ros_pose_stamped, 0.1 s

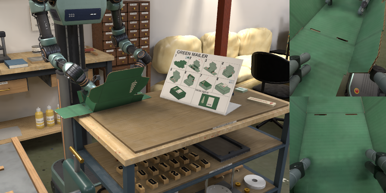R 419 -52 34, 4 62 -78, 100 1 6, 97, tips 0 -57 145, 12 56 146, -12 56 147. L 359 154 45, 26 -68 -69, -94 -35 0, 96, tips 0 57 145, 12 -56 147, -12 -56 147. Base. Camera 1881 -805 636, -77 55 -33, 58 82 0
right_pose: {position: {x: 0.4192, y: -0.0523, z: 0.0337}, orientation: {x: -0.655, y: -0.679, z: -0.253, w: 0.214}}
right_gripper: {position: 0.0965}
right_thumb: {thumb_x: 0.0000, thumb_y: -0.0574, thumb_z: 0.1451}
right_index: {index_x: 0.0115, index_y: 0.0560, index_z: 0.1463}
right_middle: {middle_x: -0.0115, middle_y: 0.0564, middle_z: 0.1467}
left_pose: {position: {x: 0.3591, y: 0.1542, z: 0.0451}, orientation: {x: 0.757, y: -0.523, z: 0.323, w: 0.223}}
left_gripper: {position: 0.0956}
left_thumb: {thumb_x: 0.0000, thumb_y: 0.0568, thumb_z: 0.1453}
left_index: {index_x: 0.0115, index_y: -0.0557, index_z: 0.1465}
left_middle: {middle_x: -0.0115, middle_y: -0.0561, middle_z: 0.1467}
base: {forward: 0.0000, left: 0.0000, turn_left: 0.000}

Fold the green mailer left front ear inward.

right_pose: {position: {x: 0.4181, y: -0.0544, z: 0.0216}, orientation: {x: -0.657, y: -0.680, z: -0.249, w: 0.210}}
right_gripper: {position: 0.0814}
right_thumb: {thumb_x: 0.0000, thumb_y: -0.0528, thumb_z: 0.1471}
right_index: {index_x: 0.0115, index_y: 0.0556, index_z: 0.1463}
right_middle: {middle_x: -0.0115, middle_y: 0.0569, middle_z: 0.1471}
left_pose: {position: {x: 0.3910, y: 0.1448, z: 0.0450}, orientation: {x: 0.741, y: -0.545, z: 0.316, w: 0.232}}
left_gripper: {position: 0.0954}
left_thumb: {thumb_x: 0.0000, thumb_y: 0.0573, thumb_z: 0.1459}
left_index: {index_x: 0.0115, index_y: -0.0556, index_z: 0.1466}
left_middle: {middle_x: -0.0115, middle_y: -0.0564, middle_z: 0.1465}
base: {forward: 0.0000, left: -0.0001, turn_left: 0.000}
